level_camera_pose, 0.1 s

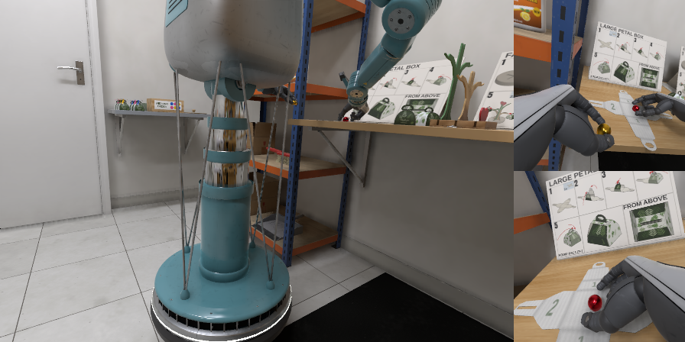R 362 -9 1069, -29 59 75, 94 3 34, 28, tips 15 18 124, 15 80 125, 6 44 74. L 148 -66 1116, 61 58 -54, -66 -1 -75, 9, tips 15 -30 124, 15 -64 126, 6 -44 68. Base. Camera 785, 1 21 98, 100 -5 0
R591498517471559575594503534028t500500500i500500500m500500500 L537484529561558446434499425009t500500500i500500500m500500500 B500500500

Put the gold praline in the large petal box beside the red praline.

R591497517470559575594503535028i499499500m500500501 L537484529561558446434499425000t500497499i500503499
